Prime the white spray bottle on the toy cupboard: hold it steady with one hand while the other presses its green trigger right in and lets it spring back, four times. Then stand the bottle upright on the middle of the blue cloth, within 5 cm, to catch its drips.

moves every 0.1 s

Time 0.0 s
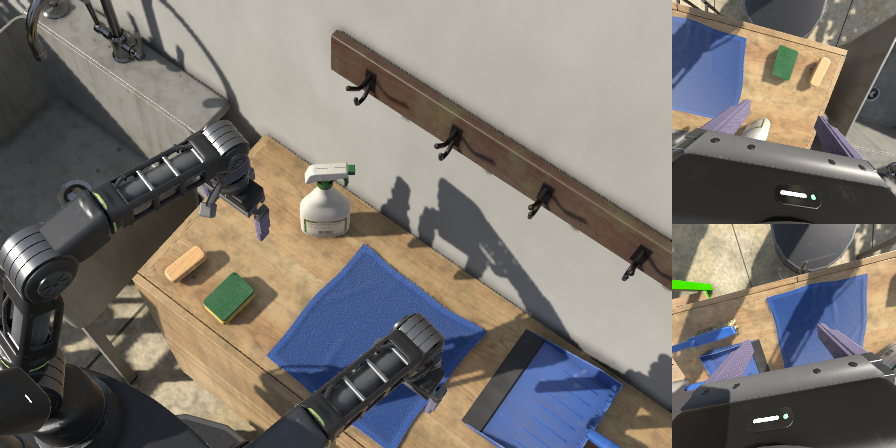C566 R534896347500600500421500561110e472810291 L458888425500600500421500561110e392814372

R499499499 L499499499500500500460
L502503503502500498500
L506508508505500496500
L510513514508500493500
L514517519511501490500
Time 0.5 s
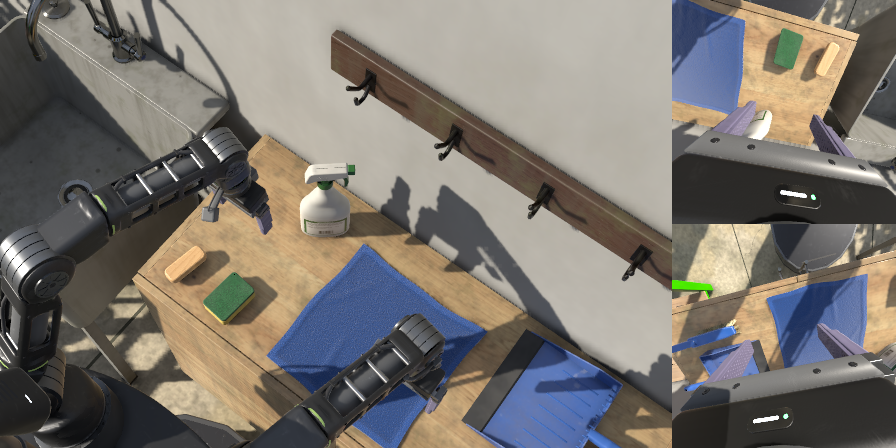C566 R534896346500600500421500561110e472810292 L461892429506600507421500561093e391814372

L515517521513501488500
L514515519514502487500
L514512517513503487500
L513509515512503487500
L511507514512503487500
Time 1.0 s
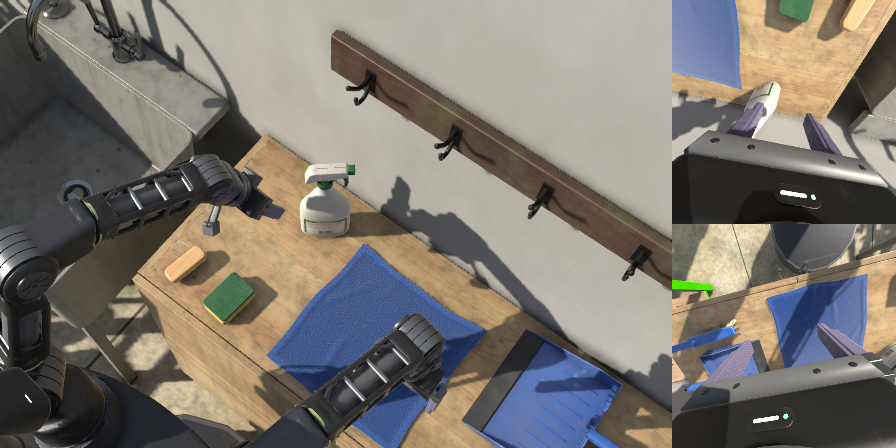C566 R534896346500600500421500561110e472810292 L470900440530590531424503565070e386812371

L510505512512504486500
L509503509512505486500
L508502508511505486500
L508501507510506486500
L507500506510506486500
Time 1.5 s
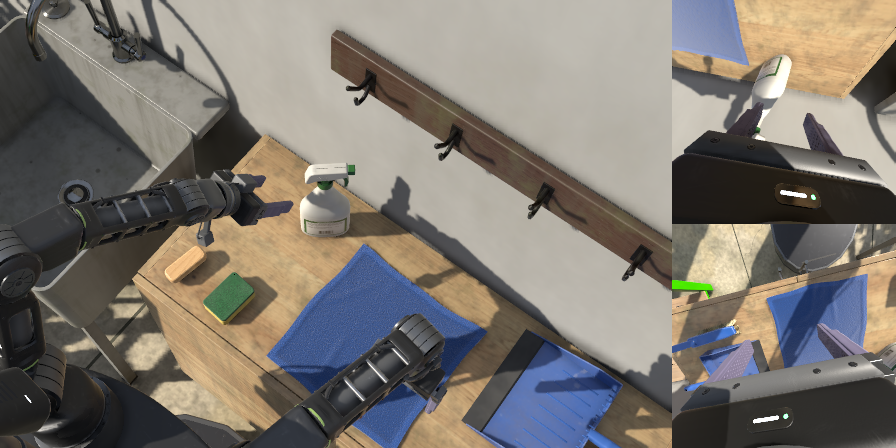C566 R534896346500600500421500561110e472810292 L475902446555571544432507573070e380811371

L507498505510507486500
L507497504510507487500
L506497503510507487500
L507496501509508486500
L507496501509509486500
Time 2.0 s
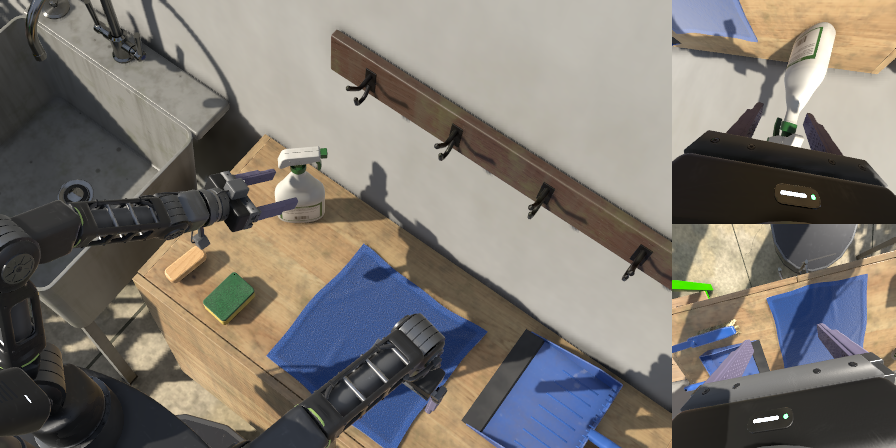C566 R534896346500600500421500561110e472810292 L479901448574549546444508582070e378813376

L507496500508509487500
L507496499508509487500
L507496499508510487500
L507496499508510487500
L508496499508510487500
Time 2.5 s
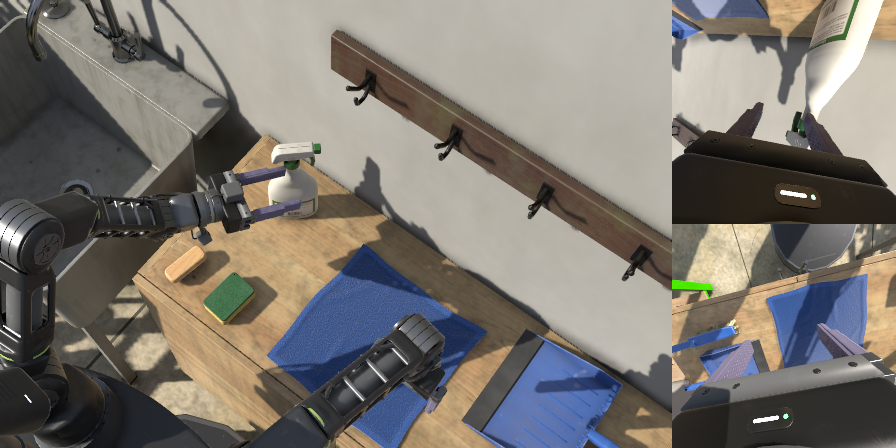C566 R534896347500600500421500561110e472810291 L483900448591520536463505593070e384818385

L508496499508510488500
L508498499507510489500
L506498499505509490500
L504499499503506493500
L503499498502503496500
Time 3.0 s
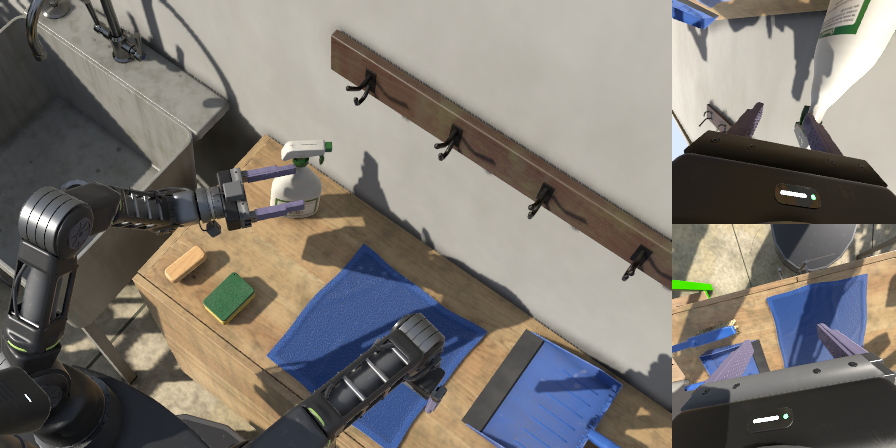C566 R534896347500600500421500561110e472810291 L487899448597500522478500597070e392827395

hold
hold
hold
L499499500
L494499504
L488498509
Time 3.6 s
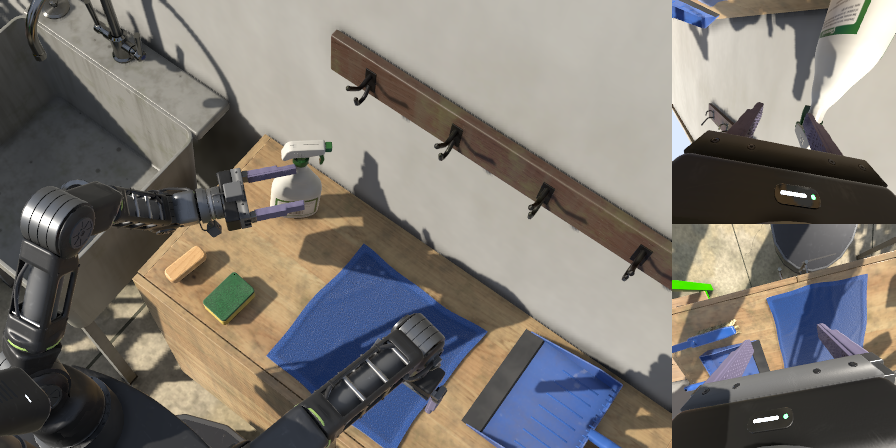C566 R534896346500600500421500561110e472810291 L486899448598500522478500598070e392828396

L482498515
L481498519e489504509
L492498522e493507510
L505498522
L517499517
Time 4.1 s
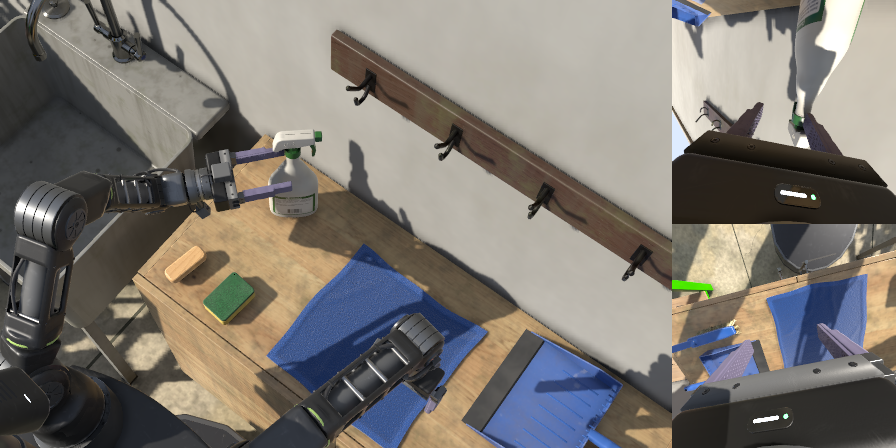C566 R534896346500600500421500561110e472810291 L481898459598500522478500598070e390831399

L523499510
L520500504
L513500502500500500500
L507499500
hold
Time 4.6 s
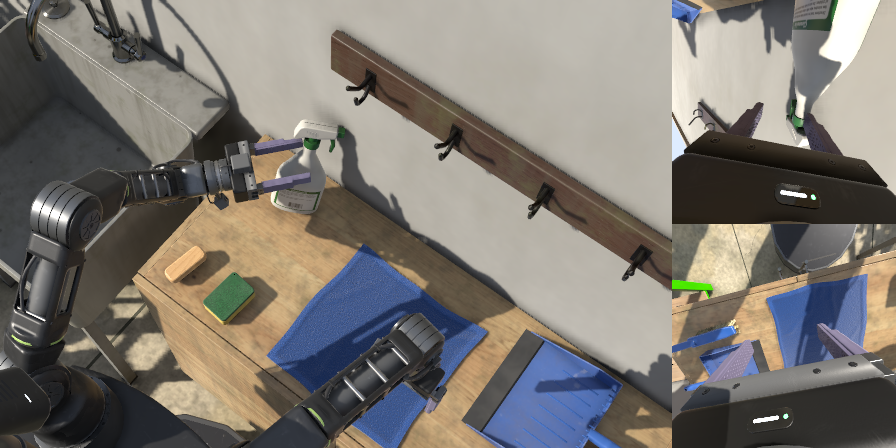C566 R534896347500600500421500561110e472810291 L490898462598500522478500598070e394834401

hold
L499499499500500500460
L499499499500500500460
L500499499500500500460
L500499499
hold
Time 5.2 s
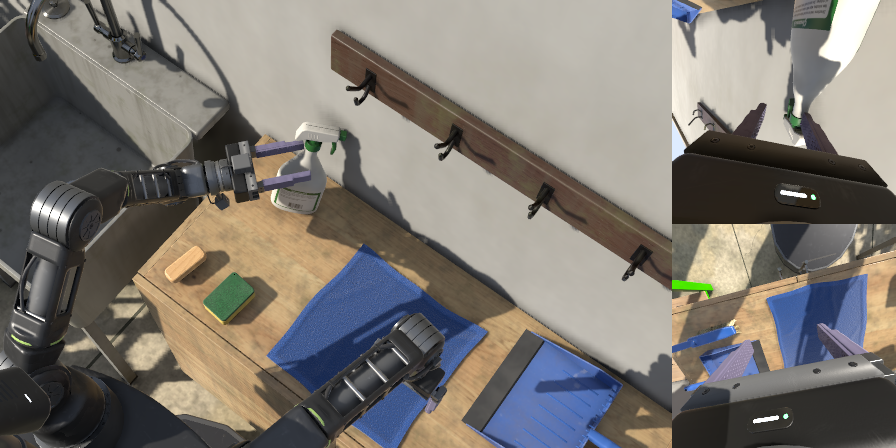C566 R534896346500600500421500561110e472810291 L490898462598500522478500598056e394834401

L499499499500500500460
L499500499500500500460
L500500499500500500460
L500500500500500500467
hold
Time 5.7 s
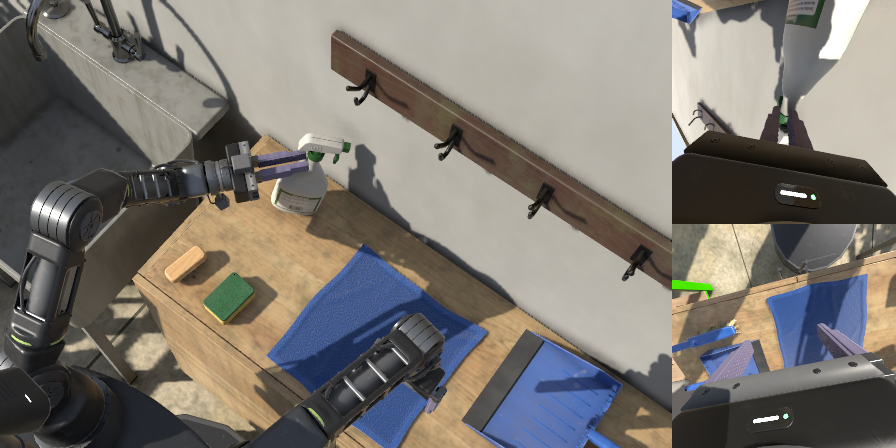C566 R534896347500600500421500561110e472810291 L490898462598500522478500598011e394834401

L499499499
hold
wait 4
L499498499
hold
hold
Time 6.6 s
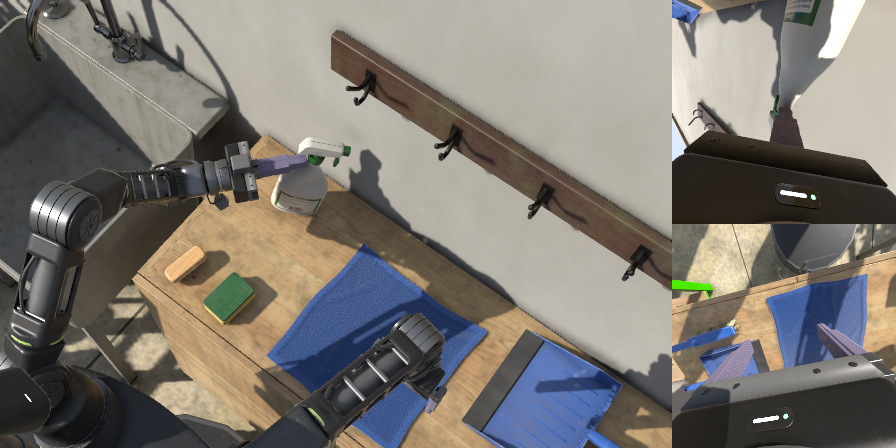C566 R534896347500600500421500561110e472810291 L490898462598500522478500598000e394834401

hold
L496499499
L492499498
L487500498
L485501498
L484501498
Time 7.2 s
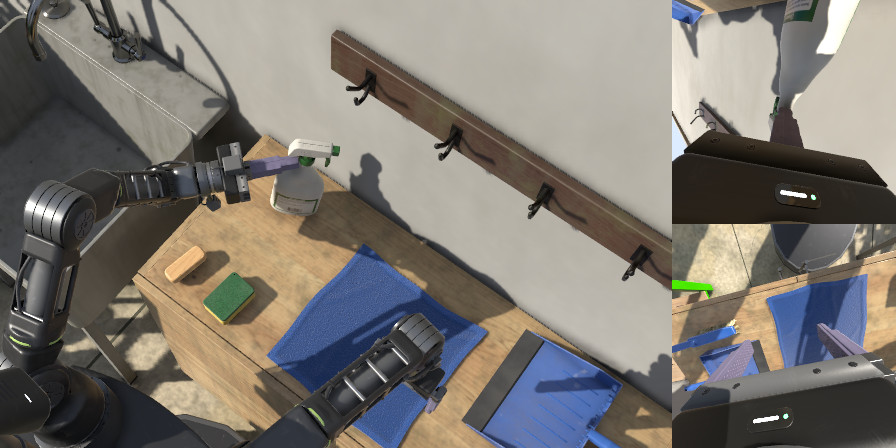C566 R534896346500600500421500561110e472810291 L485899462598500522478500598000e391833401

L485501497
L486500497
L487500497
L489500497
L491500498
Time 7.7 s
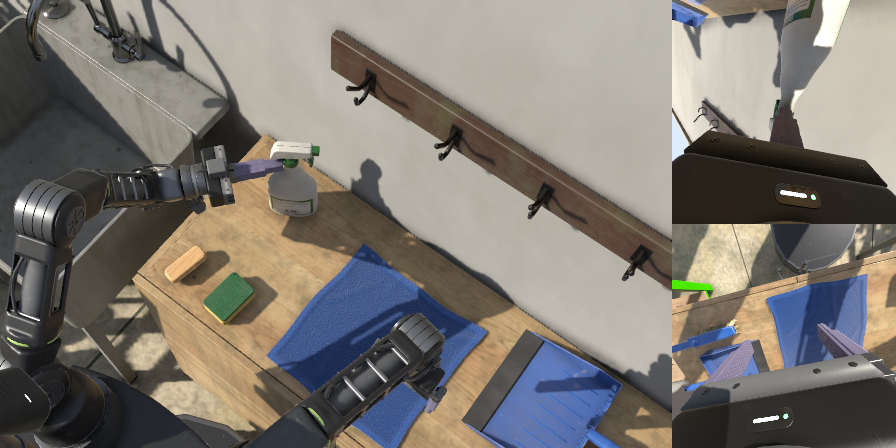C566 R534896347500600500421500561110e472810291 L477899460598500522478500598000e388831400

L491500498e492500502
L490499498500500500540e489500503
L491499499500500500540
L493499498500500500540
L496499498500500500540
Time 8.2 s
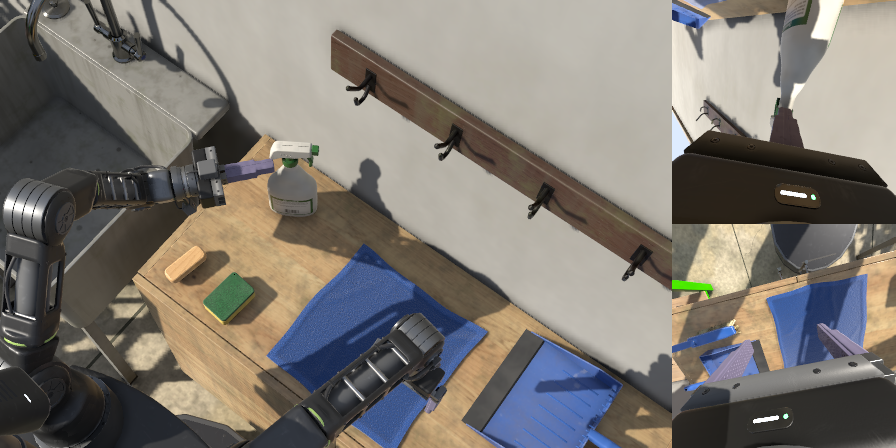C566 R534896347500600500421500561110e472810291 L473899460598500522478500598002e384831401

L498499499500500500540
L499499500500500500540
L500499500500500500540
L500499499500500500540
L500499499500500500532
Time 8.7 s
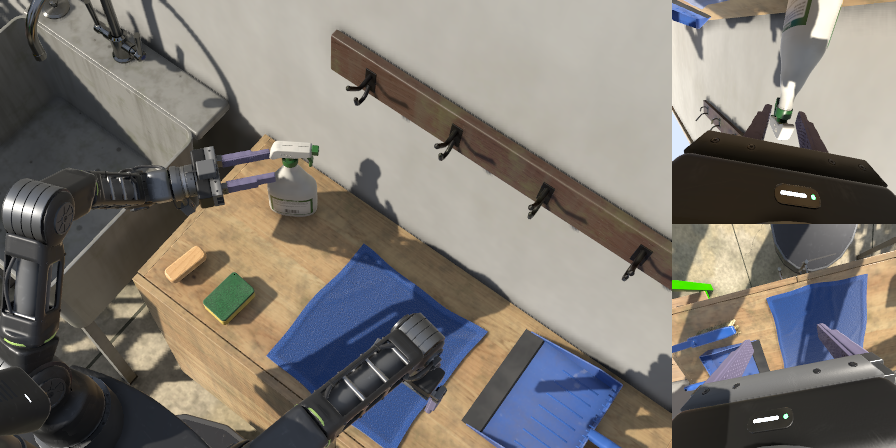C566 R534896347500600500421500561110e472810291 L473899460598500522478500598047e384830401

L499499499
hold
hold
L506499500500503500500
L513498502500505500500
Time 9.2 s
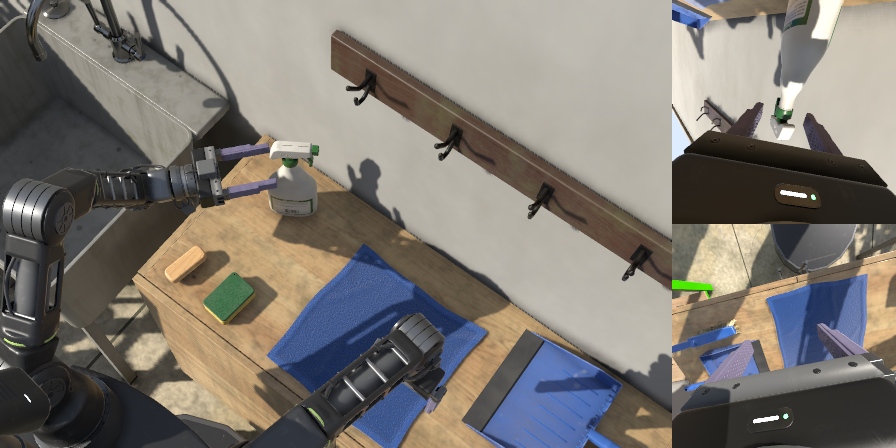C566 R534896346500600500421500561110e472810291 L473899460598500522478500598070e384831401

L520498503500507500500
L523498504500507500500
L518498504501504500500
L512498502
L505498501500500499500
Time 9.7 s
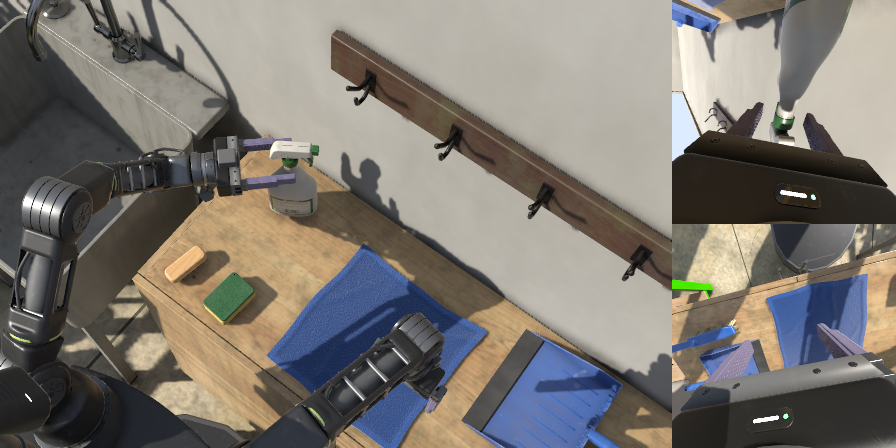C566 R534896347500600500421500561110e472810291 L483899462599500511489500599070e390836404

L501498500
hold
L499499499500500500460
L499500499500500500460
L499500499500500500460
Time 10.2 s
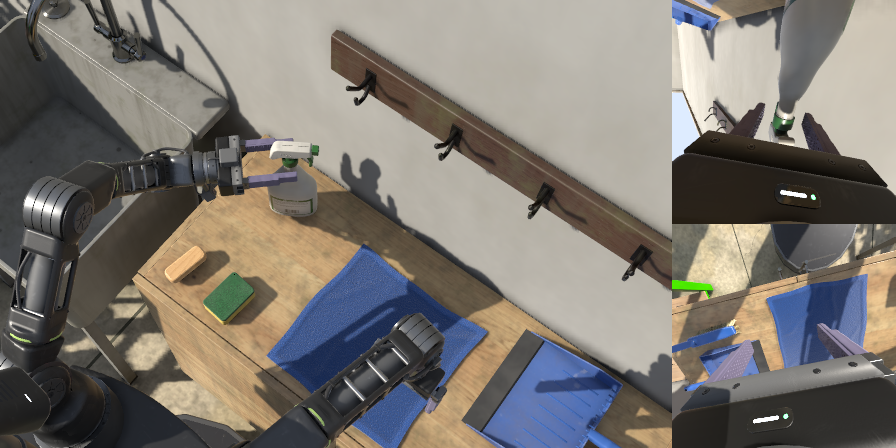C566 R534896346500600500421500561110e472810291 L484899462599500511489500599065e390836404

L500499499500500500460
L500499499500500500460
L499499499500500500460
L499499499500500500462
hold
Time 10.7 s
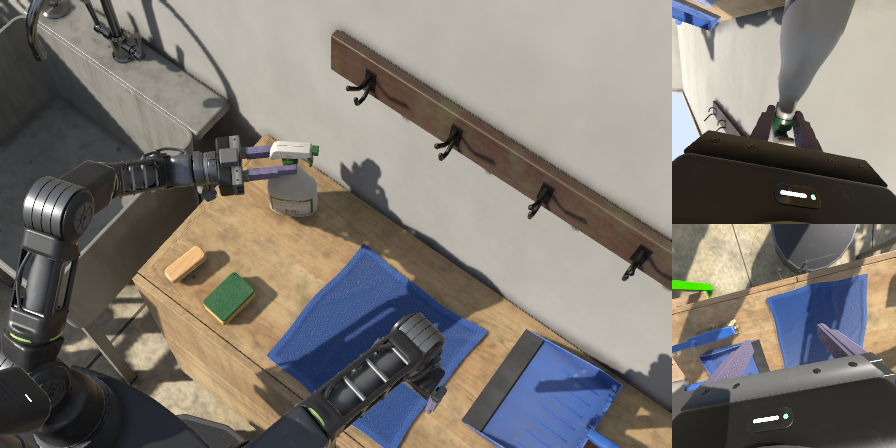C566 R534896347500600500421500561110e472810291 L484899462599500511489500599032e390836404

hold
hold
R503499509504498499460 L498493498
R508499520507497497460 L498487496
R513498530511495495460 L503478490
R516498537515493494500 L510474482501501499500
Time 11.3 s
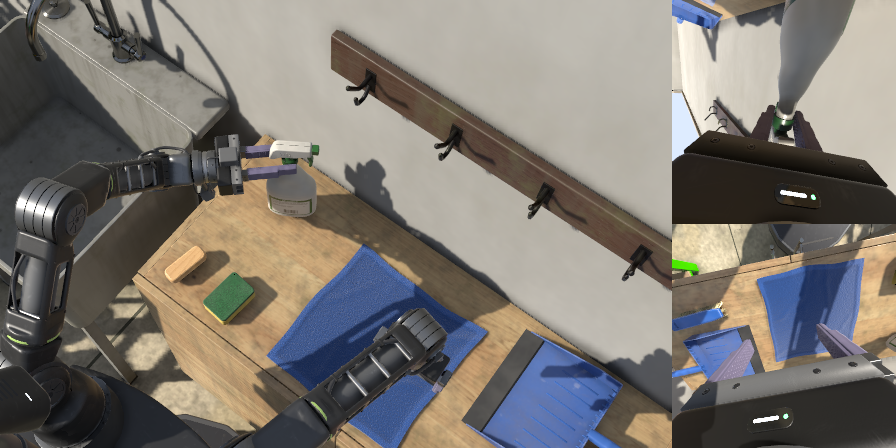C566 R538895357504599513417497555104e472811294 L485894460599501511489500599032e388833402

R516498539517493494460 L518477475501502499500
R514498539517493494460 L522485471500503499500
R513498538517493493460 L524491469500504499500
R511498536517493493460 L524494470500503499500
R508497535517493493460 L524495470500503499500
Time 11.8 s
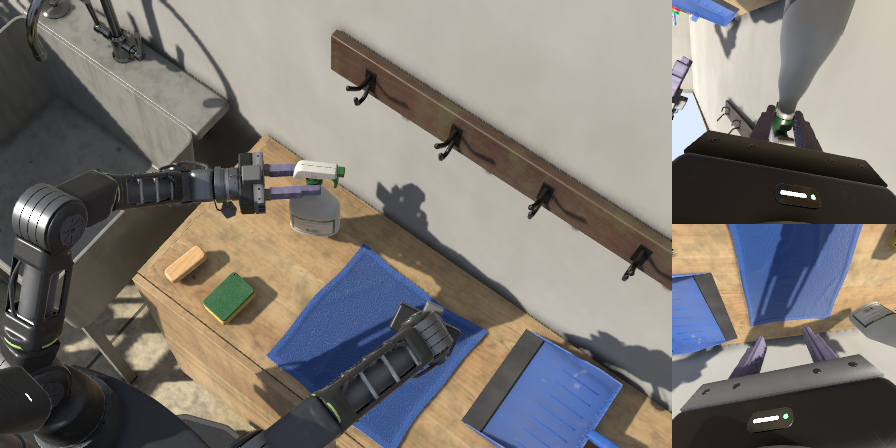C566 R545895379511590543410491542059e476812295 L498888444600501506494500600032e389828396

R506497533517493494460 L524497469500503499500
R504497531517493494460 L524497469500503499500
R502497530517493493460 L524499469500503500500
R500497528517493493464 L524499469500504500500e515501493
R498497525517492494500 L523499469
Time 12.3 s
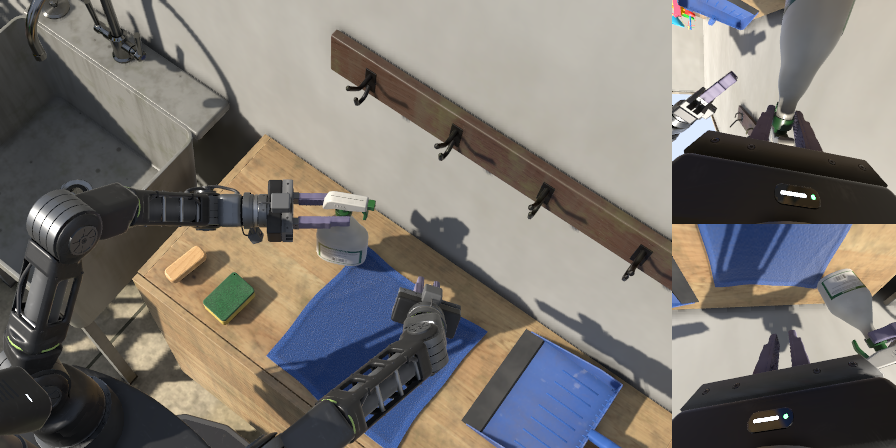C566 R547894394512573567404491528018e481814295 L511889429600501501499500600032e396827393

R496497524517492494500 L523498469500503499500
R494497522517493493500 L522498470500503499500
R492498521517493493500 L520499474500503500500
R490497519516493494500 L516499478
R490497515514494495500 L511498483500502499500
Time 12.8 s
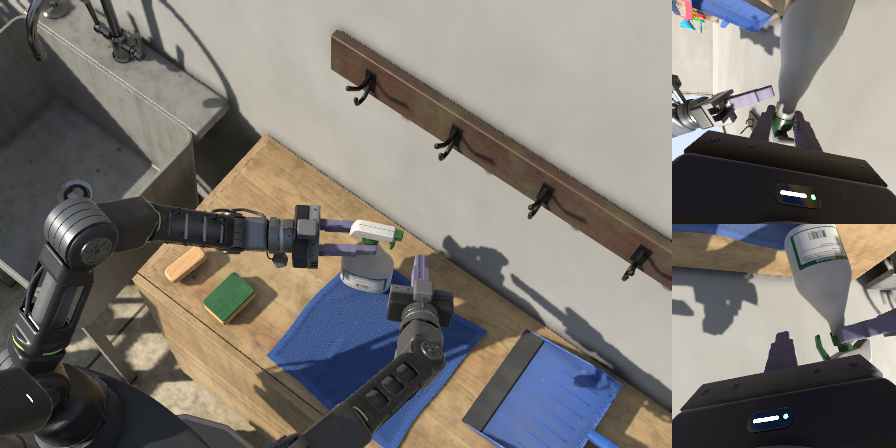C566 R543894407508546588401496510000e487817295 L524889414600500496504500600032e402828390

R491498511512495495500e508505511 L506499488
R492498508510496496500 L502498494
R494498505507497497500 L499497498500500500500
R496498502
L499497500
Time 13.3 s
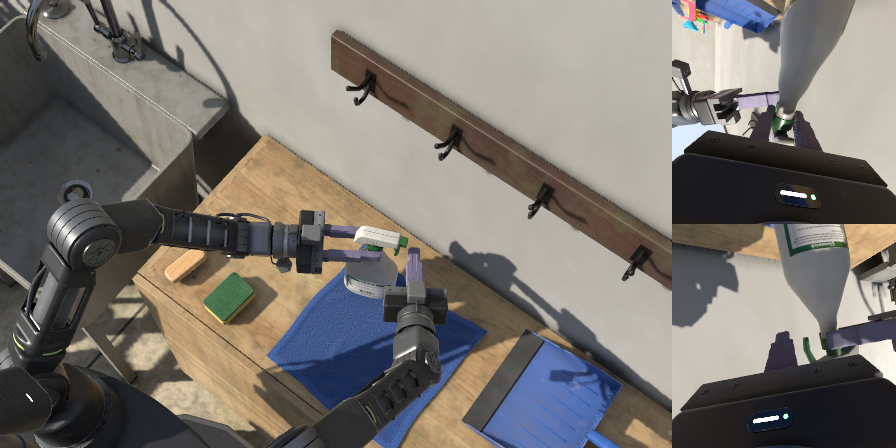C566 R541893411505534594400500505000e490819299 L525889412600501495505500600032e404828390

hold
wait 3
L498497499500500499500
R498498499
L498498500
hold
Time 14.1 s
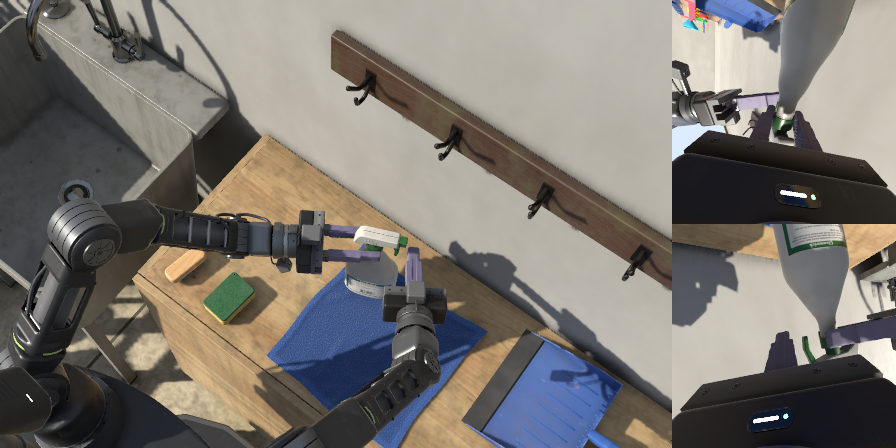C566 R541893411505534594400500505000e490819298 L525889412600500495505500600032e404829390

hold
hold
R494499500500501500500
R489499501500502500500
R485499502
R484499504 L499497499
